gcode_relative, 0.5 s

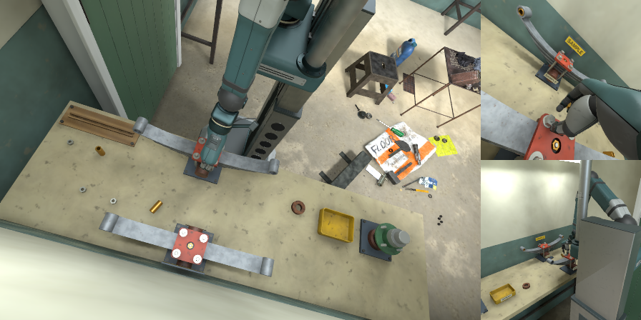R 129 458 144, 0 0 -100, 18 98 0, 13, tips 10 26 125, 15 64 126, 7 43 74. Base. Camera 112 741 866, -9 -41 -91, -95 -24 21

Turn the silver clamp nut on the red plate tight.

G91 G1 X4.6 Y-33.0 Z0.7 A0.0 B0.0 C-1.5 S8.9
M100 (thumb) 1.4 0.5 -1.0
M100 (base) -0.1 0.0 0.0
